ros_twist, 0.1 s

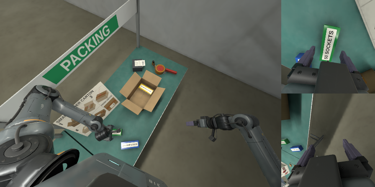R 393 -326 1004, -11 29 -95, 33 -89 -31, 94. L 101 235 882, 1 0 -100, 92 39 1, 84. Base. Head 22 69. Camera 212 21 1728, 33 14 -93, 38 -93 0

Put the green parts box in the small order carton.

right_twist: {linear: {x: 0.000, y: 0.000, z: 0.000}, angular: {x: 0.00, y: 0.00, z: 0.00}}
right_gripper: {position: 0.094}
left_twist: {linear: {x: 0.003, y: -0.001, z: -0.137}, angular: {x: 0.00, y: 0.00, z: 0.00}}
left_gripper: {position: 0.084}
cmd_vel: {linear: {x: 0.000, y: 0.000}, angular: {z: 0.00}}
head: {pan: 0.00, tilt: 0.00}
